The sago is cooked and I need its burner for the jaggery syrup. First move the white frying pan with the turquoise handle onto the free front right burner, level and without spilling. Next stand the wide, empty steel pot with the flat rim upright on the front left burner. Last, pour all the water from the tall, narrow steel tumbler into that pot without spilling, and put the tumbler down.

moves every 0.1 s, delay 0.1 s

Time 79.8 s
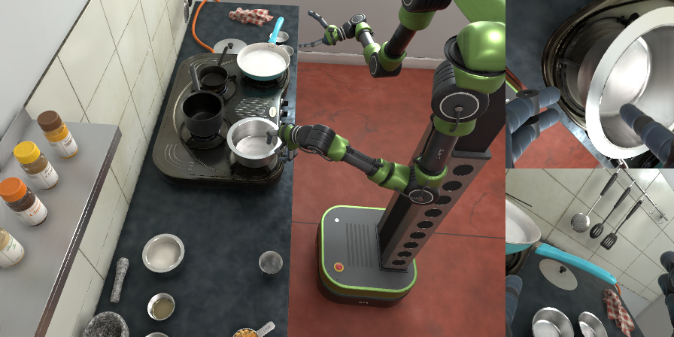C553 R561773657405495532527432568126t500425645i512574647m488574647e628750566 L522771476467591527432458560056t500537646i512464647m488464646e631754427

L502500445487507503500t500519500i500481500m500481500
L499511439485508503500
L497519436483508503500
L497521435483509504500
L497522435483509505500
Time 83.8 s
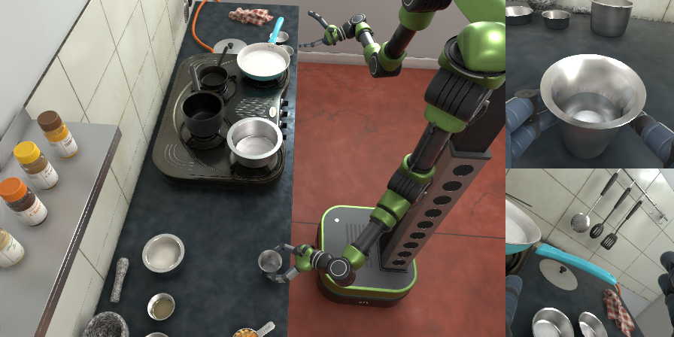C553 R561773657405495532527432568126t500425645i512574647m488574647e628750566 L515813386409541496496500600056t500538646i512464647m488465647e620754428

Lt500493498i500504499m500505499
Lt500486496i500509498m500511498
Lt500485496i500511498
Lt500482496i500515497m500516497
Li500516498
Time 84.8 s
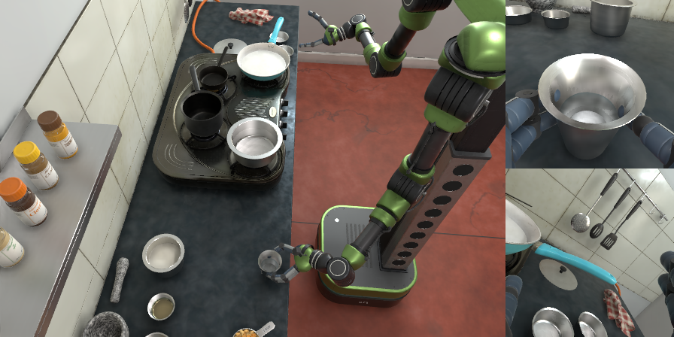C553 R561773657405495532527432568126t500425645i512574647m488574647e628750566 L515813386409541496496500600054t500536645i512464647m488465646e620754428

L501490499
L501483499
L501477500
L502473500
L502473500
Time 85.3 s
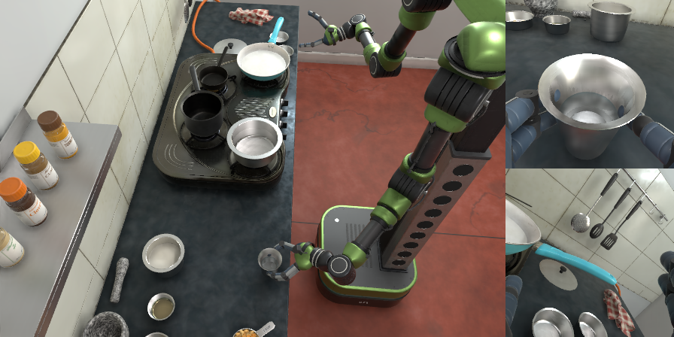C553 R561773657405495532527432568126t500425645i512574647m488574647e628750566 L515805386409541496496500600054t500536645i512464647m488465646e622754430

L501481499
hold
L501497500
hold
hold
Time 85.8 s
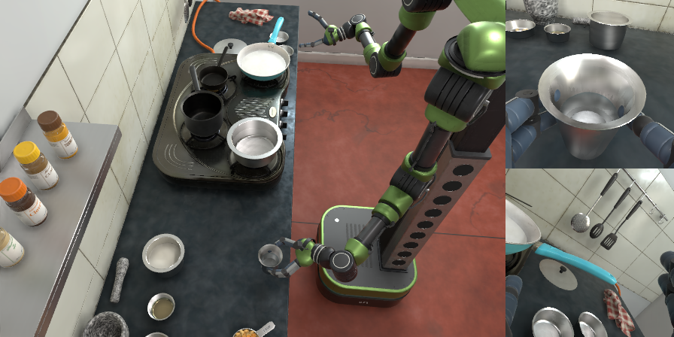C553 R561773657405495532527432568126t500425645i512574647m488574647e628750566 L515802386409541496496500600054t500536645i512464647m488465646e623754431

hold
L500489502
L499478506
L498465510
L498457514
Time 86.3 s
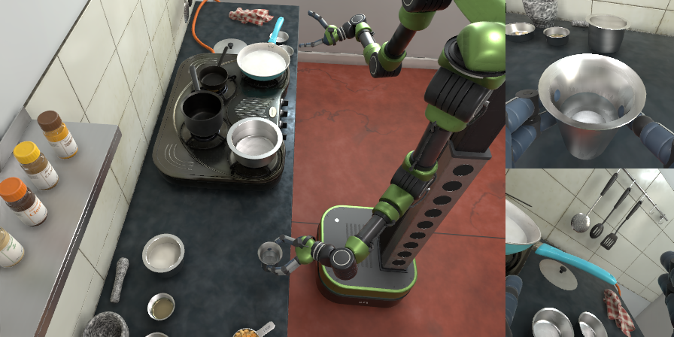C553 R561773657405495532527432568126t500425645i512574647m488574647e628750566 L514796388409541496495500600054t500536645i512464647m488465646e625754433

L496450520500502501500
L494447528500504501500
L490450537500507501500
L488455545500509500500
L486461551500512501500
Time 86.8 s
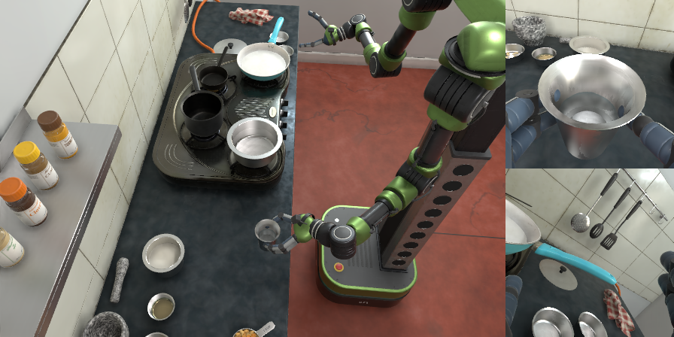C553 R561773657405495532527432568126t500425645i512574647m488574647e628750566 L511776401409541501501500600054t500536645i512464647m488465646e629754435

L485464554501513501500
L485467556501514501500
L485468556500514500500
L485469557500514501500
L485470558499514501500
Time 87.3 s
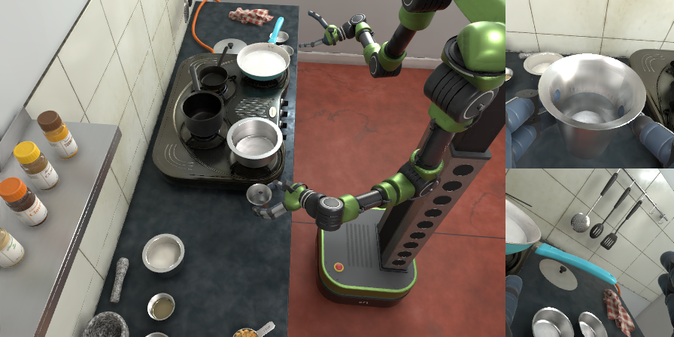C553 R561773657405495532527432568126t500425645i512574647m488574647e628750566 L504761427411541520522501598054t500536645i512464647m488465646e628754432

L485474559497512502500
L484479561495511502500
L484486562492509503500
L484492563490508504500
L485497559488506505500
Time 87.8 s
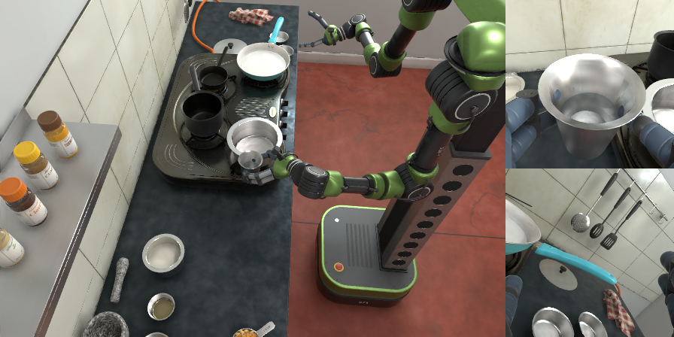C553 R561773657405495532527432568126t500425645i512574647m488574647e628750566 L497755450413541528534509594054t500536645i512464647m488465646e622754429

L487500554488505505500
L489502545489504505500
L491502537491503504500
L494501527493502503500
L496500519
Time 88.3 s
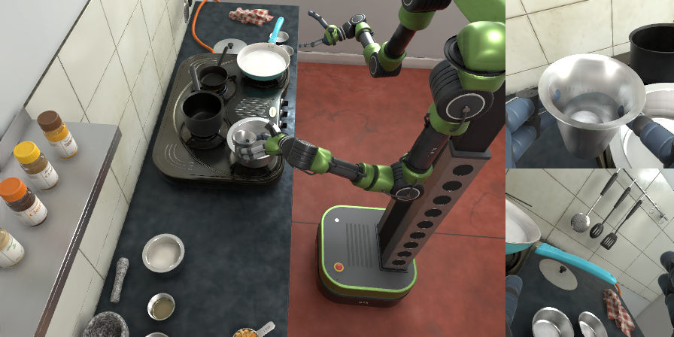C553 R561773657405495532527432568126t500425645i512574647m488574647e628750566 L492755470412539526538525589054t500536645i512464647m488465646e617754430

L499500510498501501500
hold
hold
L501499499
hold
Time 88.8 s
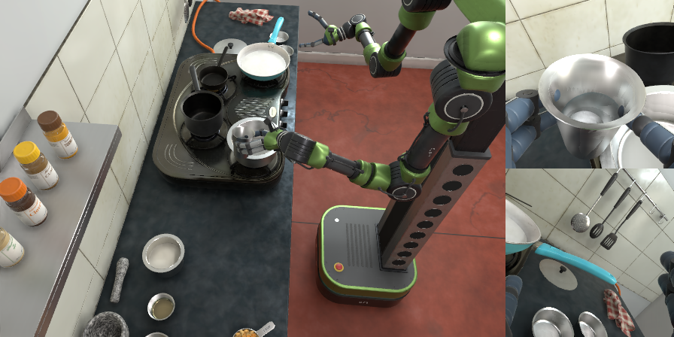C553 R561773657405495532527432568126t500425645i512574647m488574647e628750566 L492756472412539526538527588054t500536645i512464647m488465646e616754430

hold
L503499500495500502500
L504499502490500504500
L505499503485500507500
L505499504481500508500
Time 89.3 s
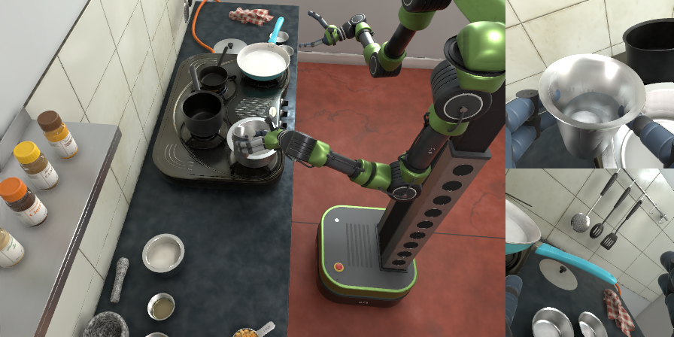C553 R561773657405495532527432568126t500425645i512574647m488574647e628750566 L492756473410538523537536585054t500536645i512464647m488465646e617754430

L504500504479500509500
L504501505478500509500
L504503505479500509500
L504503505480500509500
L504503505481500508500
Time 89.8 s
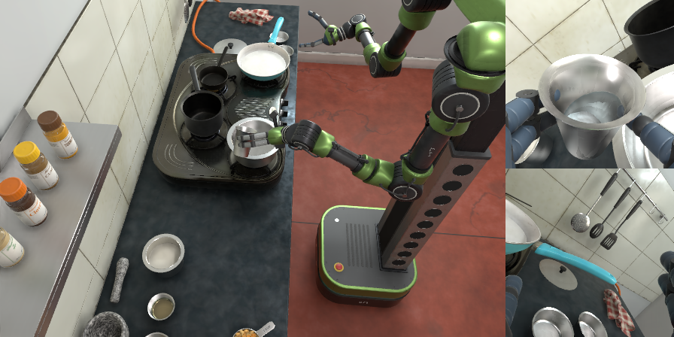C553 R561773657405495532527432568126t500425645i512574647m488574647e628750566 L494757475405530512530567568054t500536645i512464647m488465646e619754430

L504502505482500507500
L504503504483500507500
L503503503484500507500
L503504503484500507500
L503504503484500507500
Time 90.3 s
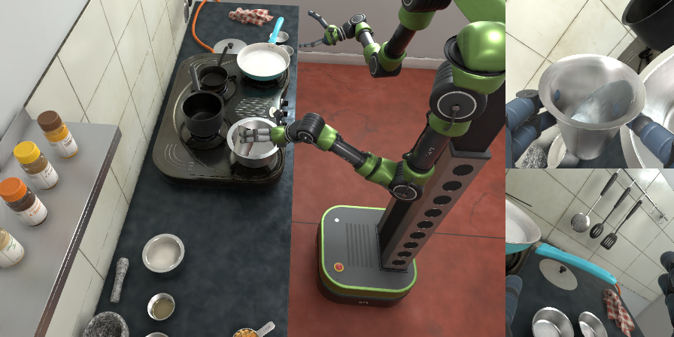C553 R561773657405495532527432568126t500425645i512574647m488574647e628750566 L494758477403522505522584550054t500536645i512464647m488465646e620754430

L503505504483500507500
L503505503483500507500
L504503504483500507500
L504501504484500507500
L504498505484500507500
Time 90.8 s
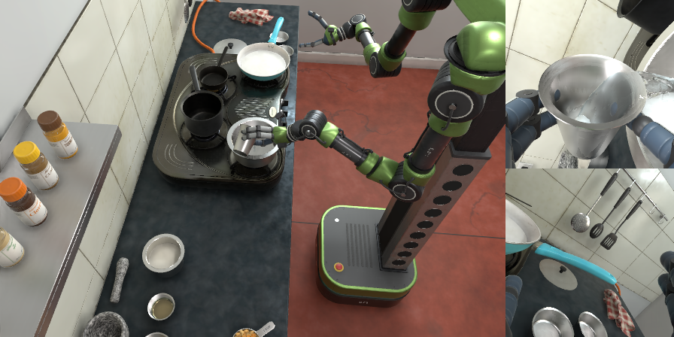C553 R561773657405495532527432568126t500425645i512574647m488574647e628750566 L495760479401514501513594530054t500536645i512464647m488465646e621754430

L504497505483500507500
L504495506482500508500
L504496506482500508500
L504496507481500508500
L505497508481500508500
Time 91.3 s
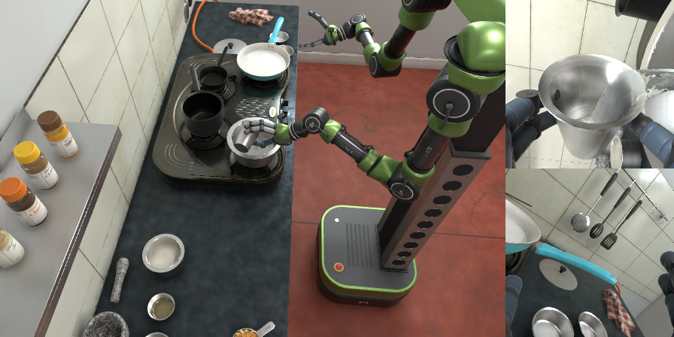C553 R561773657405495532527432568126t500425645i512574647m488574647e628750566 L496758482400503499503600505054t500536645i512464647m488465646e620754430

L505497508481500509500
L505498508481500509500
L505498507482500508500
L504499506483499507500
L504499505486500506500
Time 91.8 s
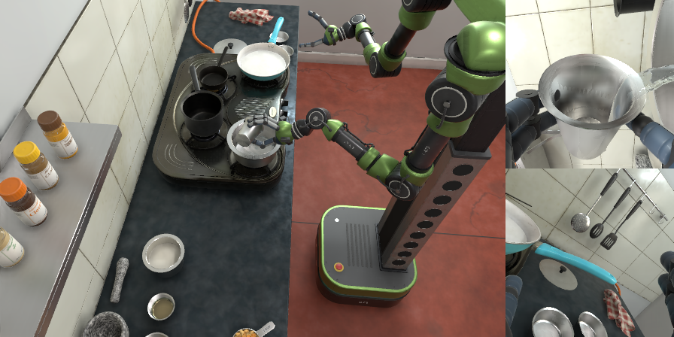C553 R561773657405495532527432568126t500425645i512574647m488574647e628750566 L498757485400491500491597478054t500536645i512464647m488465646e619754431

L503499504489500505500
hold
hold
hold
hold
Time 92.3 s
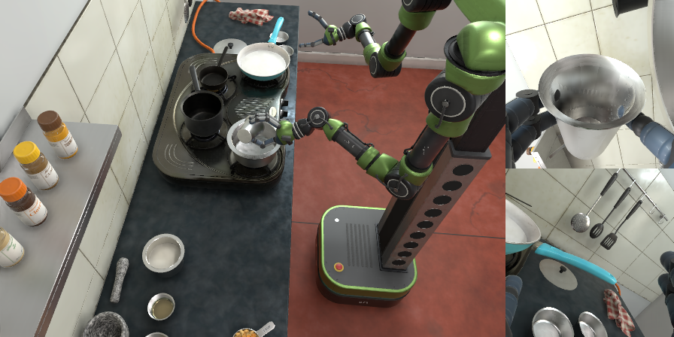C553 R561773657405495532527432568126t500425645i512574647m488574647e628750566 L499757487401486502487594469054t500536645i512464647m488465646e619754432

hold
hold
hold
hold
hold
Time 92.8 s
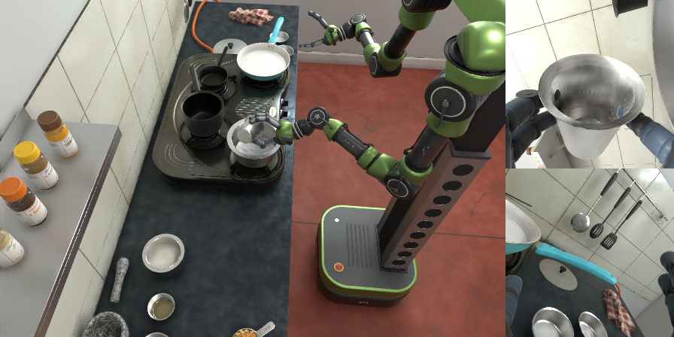C553 R561773657405495532527432568126t500425645i512574647m488574647e628750566 L499757487401486501487594469054t500536645i512464647m488465646e619754432

hold
hold
hold
L501499499
hold
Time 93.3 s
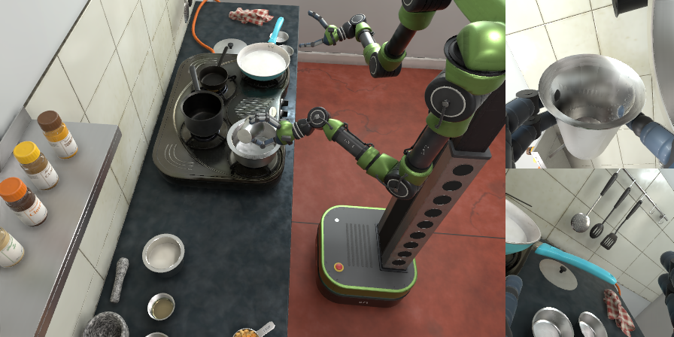C553 R561773657405495532527432568126t500425645i512574647m488574647e628750566 L499757487401486501487594469054t500536645i512464647m488465646e619754432

hold
hold
hold
hold
hold
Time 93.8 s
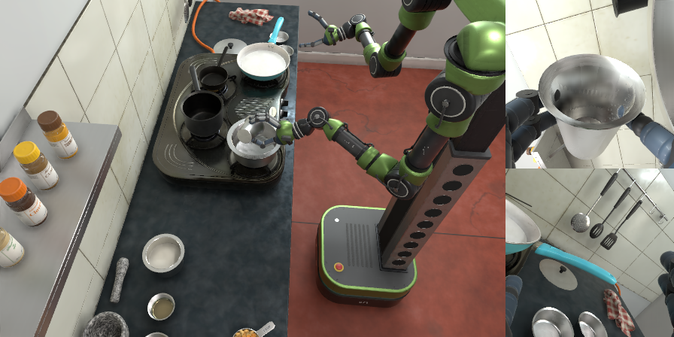C553 R561773657405495532527432568126t500425645i512574647m488574647e628750566 L499757487401486501487594469054t500536645i512464647m488465646e619754432

hold
hold
hold
hold
hold
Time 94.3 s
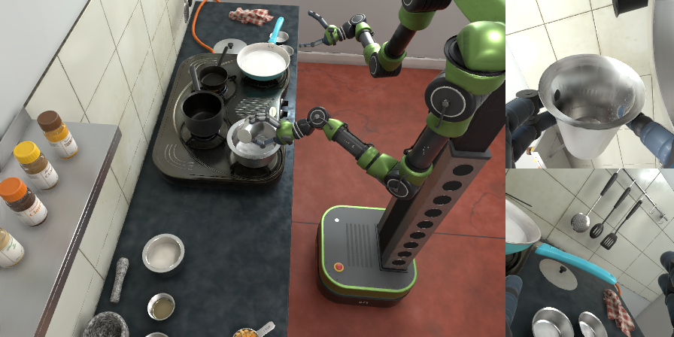C553 R561773657405495532527432568126t500425645i512574647m488574647e628750566 L499757487401486501487594469054t500536645i512464647m488465646e619754432

hold
hold
L500499495505500498500
L498499492511500496500
L496500488517500493500
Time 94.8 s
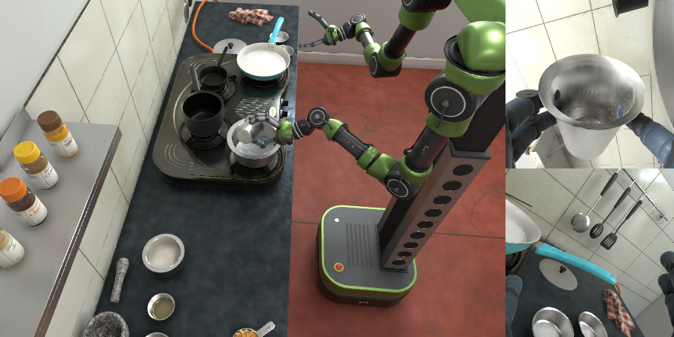C553 R561773657405495532527432568126t500425645i512574647m488574647e628750566 L498757486401488501489596473054t500536645i512464647m488465646e619754432

L496500487520500492500
L496500486522500491500
L496500486523500490500
L496501486524500490500
L496503486524500490500
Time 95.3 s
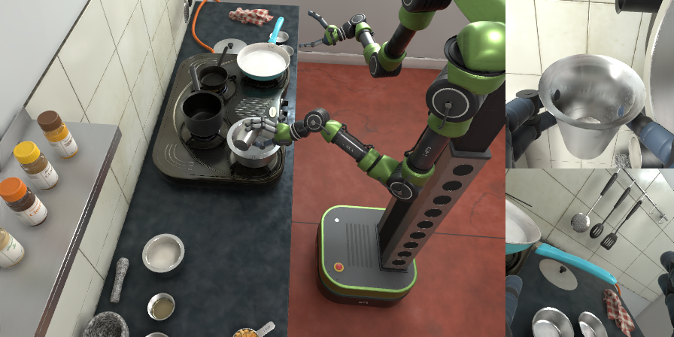C553 R561773657405495532527432568126t500425645i512574647m488574647e628750566 L496758481400502499502600504054t500536645i512464647m488465646e620754430

L496504487523500490500
L496503488523500490500
L496500489523500491500
L496496488523500491500
L494493482523500491500
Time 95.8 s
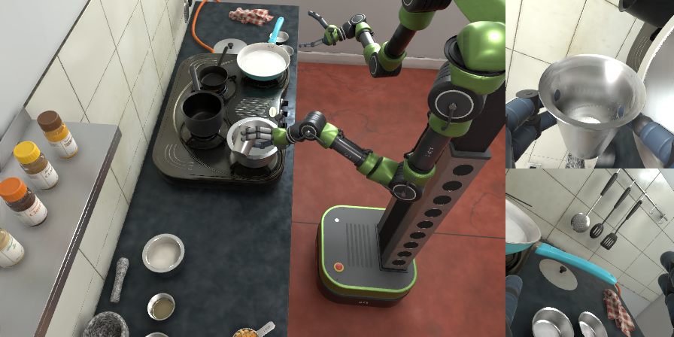C553 R561773657405495532527432568126t500425645i512574647m488574647e628750566 L494759476401516502516592536054t500536645i512464647m488465646e621754430

L491492475522500491500
L489491469522500491500
L488491467522500491500
L490492464522500492500
L494496461522498493500
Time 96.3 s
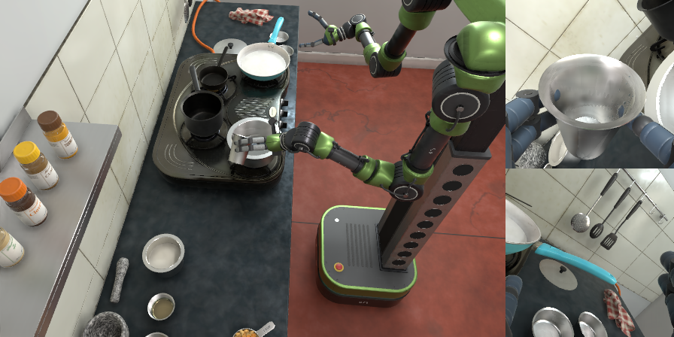C553 R561773657405495532527432568126t500425645i512574647m488574647e628750566 L489757465404528509527573563054t500536645i512464647m488465646e618754430

L502504454521496494500
L510511448521493495500
L517517443519491496500
L521520442518489497500
L523522441517489497500
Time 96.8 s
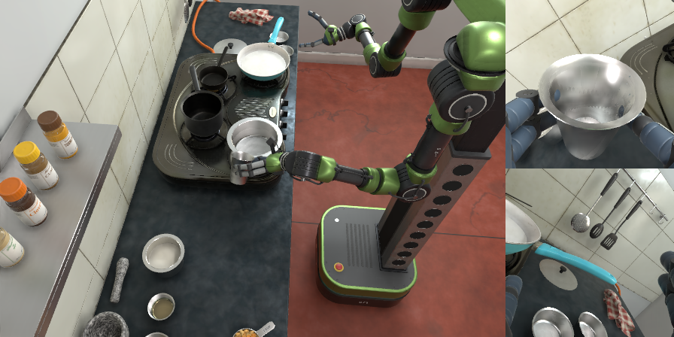C553 R561773657405495532527432568126t500425645i512574647m488574647e628750566 L493761444406533509525549583054t500536645i512464647m488465646e624754430

L524523441517488497500
L524523441517488497500
L524524441517488497500
L524524441517488497500
L523523441517488497500
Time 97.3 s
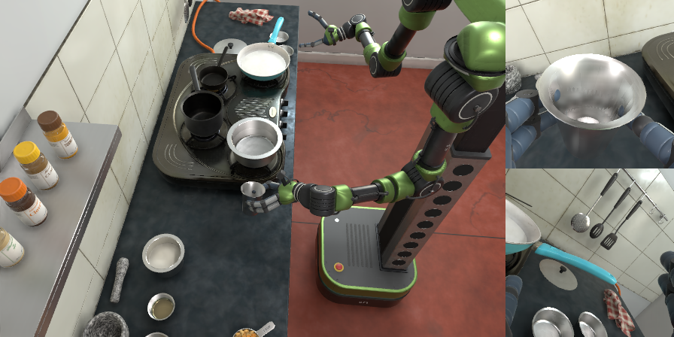C553 R561773657405495532527432568126t500425645i512574647m488574647e628750566 L502771420407536502512526596054t500536645i512464647m488465646e631754433

L524524442516488497500
L523526443516489497500
L522533447514490498500
L519541452511492498500
L516550461508494499500
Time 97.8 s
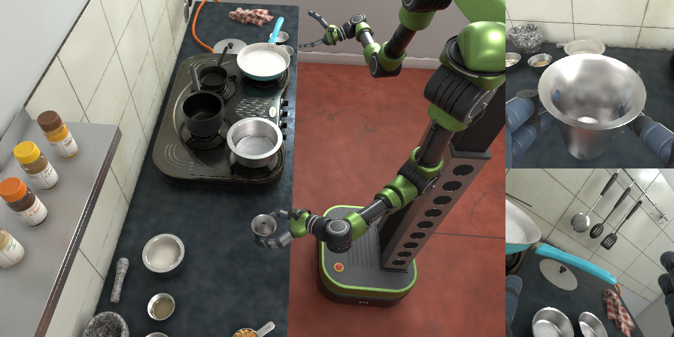C553 R561773657405495532527432568126t500425645i512574647m488574647e628750566 L511784397408539497499504600054t500536645i512464647m488465646e629754435

L512555469
L510556477
L507550483
L506541489
L504531493
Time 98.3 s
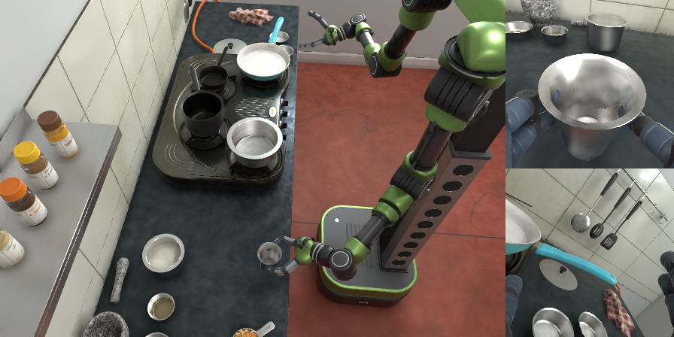C553 R561773657405495532527432568126t500425645i512574647m488574647e628750566 L514805387408540496496500600054t500536645i512464647m488465646e622754430

L503524496
L501519498
L501513500
hold
hold
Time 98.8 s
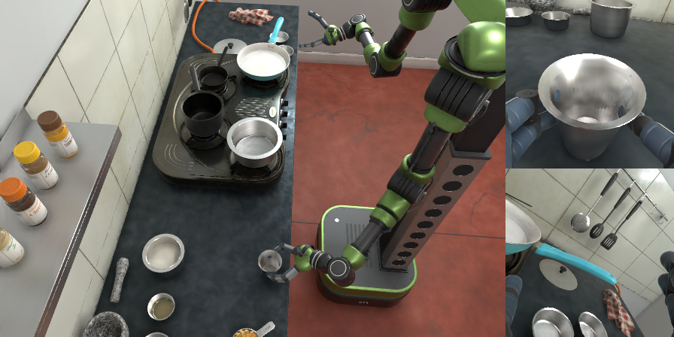C553 R561773657405495532527432568126t500425645i512574647m488574647e628750566 L515813386408540496496500600054t500536645i512464647m488465646e620754428

hold
L501500499t500487497i500511498m500511498
Lt500495500i500504500m500504500
Lt500501500i500499500m500499500
Lt500502500i500498500m500498500
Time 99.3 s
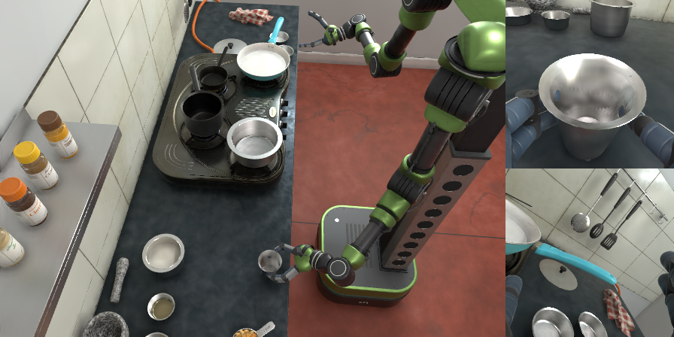C553 R561773657405495532527432568126t500425645i512574647m488574647e628750566 L515813386409540496496501600056t500537645i512463647m488464646e620754428

Lt500503500i500497500m500497500
Lt500504500i500496500m500496500
Lt500511500i500489500m500489500
Li500491500
hold
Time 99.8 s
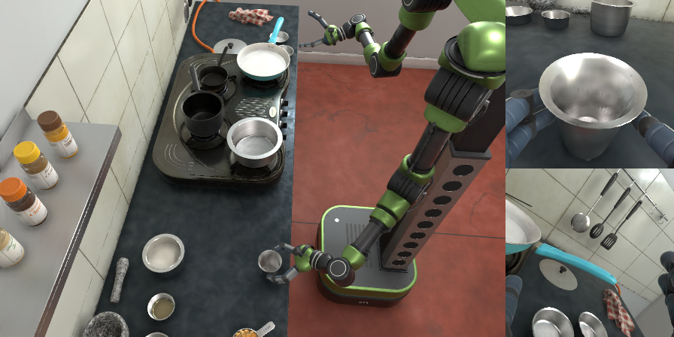C553 R561773657405495532527432568126t500425645i512574647m488574647e628750566 L515813386409540496496500600075t500546645i512454647m488455647e620754428

hold
L502499500t500503501i500497500m500496500
L506496500t500511501i500489500m500489500
L513491500t500517501i500483500m500483500
L523485500i500485500m500485500
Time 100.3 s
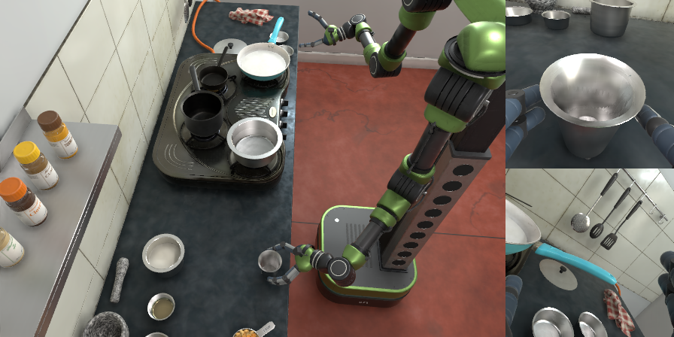C553 R561773657405495532527432568126t500425645i512574647m488574647e628750566 L516812386409540496496500600097t500558646i512444647m488444647e621754429

L531479501
L536471501
L537464502
L537458502
L535455502
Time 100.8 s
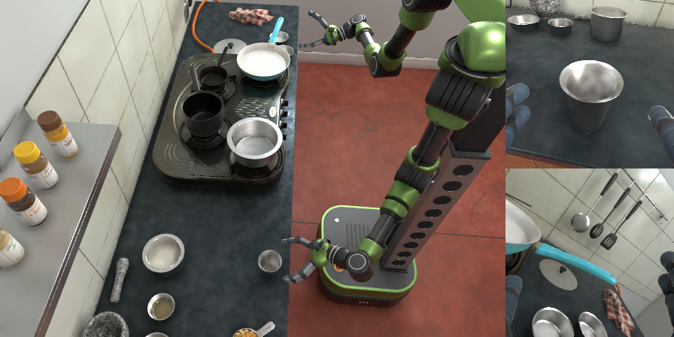C553 R561773657405495532527432568126t500425645i512574647m488574647e628750566 L530800387409540496496500600115t500567646i512435647m488435647e629754440

L532457501
L528462501
L522470500
L516478500
L509487500
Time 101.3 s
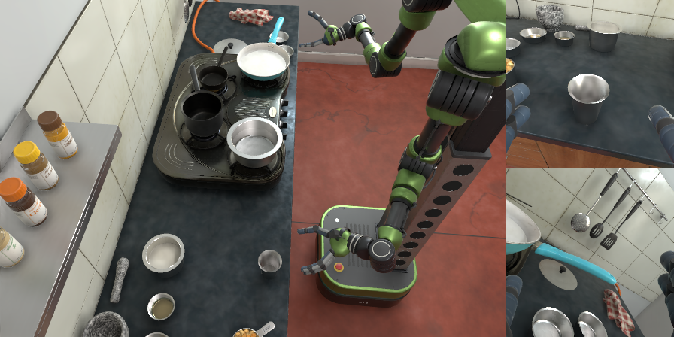C553 R561773657405495532527432568126t500425645i512574647m488574647e628750566 L541785388409540496496500600115t500567646i512435647m488435647e631752448

hold
hold
hold
hold
hold
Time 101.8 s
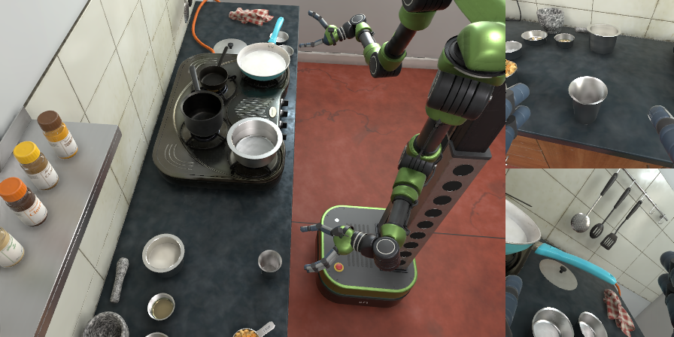C553 R561773657405495532527432568126t500425645i512574647m488574647e628750566 L542783388409540496496500600115t500567646i512435647m488435647e631752449

hold
hold
hold
hold
hold
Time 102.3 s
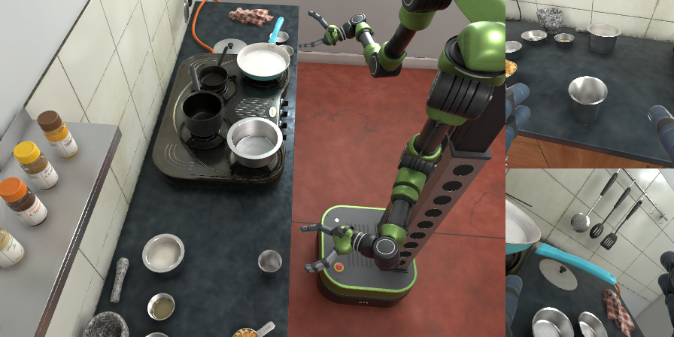C553 R561773657405495532527432568126t500425645i512574647m488574647e628750566 L542783388409540496496500600115t500567646i512435647m488435647e631752449

hold
hold
L501500499
hold
hold
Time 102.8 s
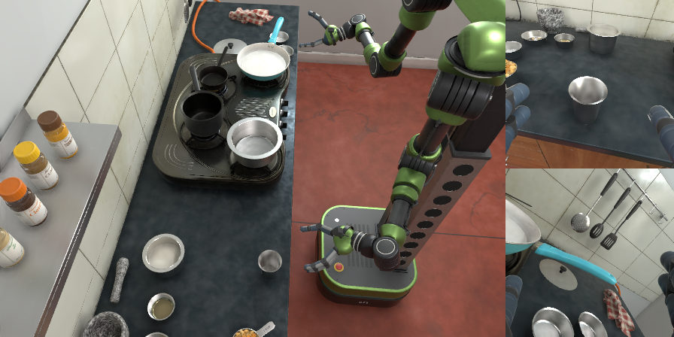C553 R561773657405495532527432568126t500425645i512574647m488574647e628750566 L542783388409540496496500600115t500567646i512435647m488435647e631752449

done
